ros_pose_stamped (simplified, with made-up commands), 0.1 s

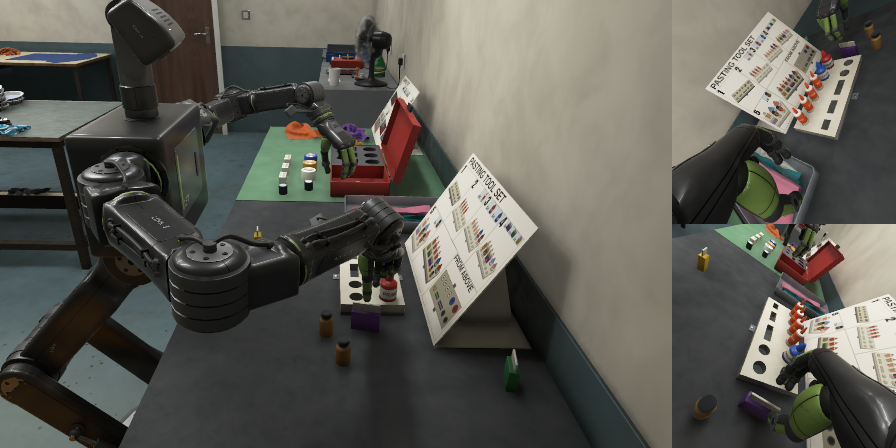R 469 -154 102, -3 2 -100, 25 97 1, 35, tips 15 22 125, 24 72 125, 6 72 125, -10 40 66, -21 39 60. L 412 310 174, 1 0 -100, -78 63 -1, 43, tips 15 -17 124, 23 -76 126, 7 -76 126, -10 -40 66, -21 -39 60. Base. Camera 377 -928 620, 3 90 -44, 100 -2 2
right_pose: {position: {x: 0.4693, y: -0.1536, z: 0.1025}, orientation: {x: -0.126, y: -0.992, z: -0.008, w: 0.014}}
right_gripper: {position: 0.0346}
right_thumb: {thumb_x: 0.0152, thumb_y: 0.0223, thumb_z: 0.1247}
right_index: {index_x: 0.0238, index_y: 0.0718, index_z: 0.1254}
right_middle: {middle_x: 0.0062, middle_y: 0.0721, middle_z: 0.1248}
right_ring: {ring_x: -0.0099, ring_y: 0.0402, ring_z: 0.0661}
right_little: {little_x: -0.0213, little_y: 0.0391, little_z: 0.0598}
left_pose: {position: {x: 0.4117, y: 0.3096, z: 0.1745}, orientation: {x: -0.430, y: 0.903, z: -0.002, w: 0.006}}
left_gripper: {position: 0.0435}
left_thumb: {thumb_x: 0.0148, thumb_y: -0.0173, thumb_z: 0.1243}
left_index: {index_x: 0.0233, index_y: -0.0757, index_z: 0.1259}
left_middle: {middle_x: 0.0066, middle_y: -0.0758, middle_z: 0.1257}
left_ring: {ring_x: -0.0099, ring_y: -0.0404, ring_z: 0.0655}
left_little: {little_x: -0.0212, little_y: -0.0393, little_z: 0.0597}
base: {forward: 0.0000, left: 0.0000, turn_left: 0.000}

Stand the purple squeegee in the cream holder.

right_pose: {position: {x: 0.4687, y: -0.1535, z: 0.1015}, orientation: {x: -0.124, y: -0.992, z: -0.008, w: 0.014}}
right_gripper: {position: 0.0350}
right_thumb: {thumb_x: 0.0154, thumb_y: 0.0224, thumb_z: 0.1247}
right_index: {index_x: 0.0237, index_y: 0.0712, index_z: 0.1260}
right_middle: {middle_x: 0.0062, middle_y: 0.0727, middle_z: 0.1250}
right_ring: {ring_x: -0.0098, ring_y: 0.0403, ring_z: 0.0666}
right_little: {little_x: -0.0205, little_y: 0.0392, little_z: 0.0595}
left_pose: {position: {x: 0.4114, y: 0.3097, z: 0.1744}, orientation: {x: -0.430, y: 0.903, z: -0.003, w: 0.006}}
left_gripper: {position: 0.0438}
left_thumb: {thumb_x: 0.0149, thumb_y: -0.0169, thumb_z: 0.1243}
left_middle: {middle_x: 0.0066, middle_y: -0.0759, middle_z: 0.1257}
left_ring: {ring_x: -0.0099, ring_y: -0.0403, ring_z: 0.0656}
left_little: {little_x: -0.0209, little_y: -0.0394, little_z: 0.0597}
base: {forward: 0.0000, left: 0.0002, turn_left: 0.000}
